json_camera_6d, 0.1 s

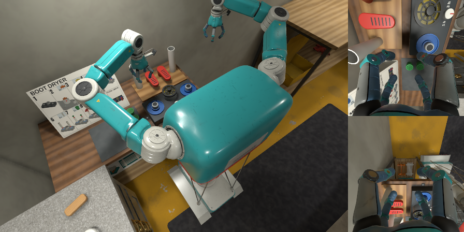R 230 -469 1059, 5 53 85, -22 83 -51, 60, tips 0 -37 123, 37 0 123, 0 37 123, -37 0 123. L -163 -210 939, 5 51 86, 98 15 -14, 59, tips 0 36 123, 36 0 123, 0 -36 123, -36 0 123. Base. Camera 914, -6 -53 -85
{"right": {"position": [0.230, -0.469, 1.059], "rotation": [0.975, 0.157, -0.159, -0.217, 0.834, -0.507], "gripper": 0.060, "thumb": [0.000, -0.037, 0.123], "index": [0.037, 0.000, 0.123], "middle": [0.000, 0.037, 0.123], "ring": [-0.037, 0.000, 0.123]}, "left": {"position": [-0.163, -0.210, 0.939], "rotation": [0.201, -0.849, 0.489, 0.978, 0.149, -0.144], "gripper": 0.059, "thumb": [0.000, 0.036, 0.123], "index": [0.036, 0.000, 0.123], "middle": [0.000, -0.036, 0.123], "ring": [-0.036, 0.000, 0.123]}, "base": [0.000, 0.000, 0.000]}

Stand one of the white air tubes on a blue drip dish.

{"right": {"position": [0.230, -0.469, 1.059], "rotation": [0.975, 0.157, -0.159, -0.217, 0.834, -0.507], "gripper": 0.060, "thumb": [0.000, -0.037, 0.124], "index": [0.037, 0.000, 0.124], "middle": [0.000, 0.037, 0.124], "ring": [-0.037, 0.000, 0.124]}, "left": {"position": [-0.191, -0.253, 0.958], "rotation": [0.200, -0.855, 0.479, 0.979, 0.153, -0.136], "gripper": 0.059, "thumb": [0.000, 0.037, 0.123], "index": [0.037, 0.000, 0.123], "middle": [0.000, -0.036, 0.123], "ring": [-0.037, 0.000, 0.123]}, "base": [0.000, 0.000, 0.000]}
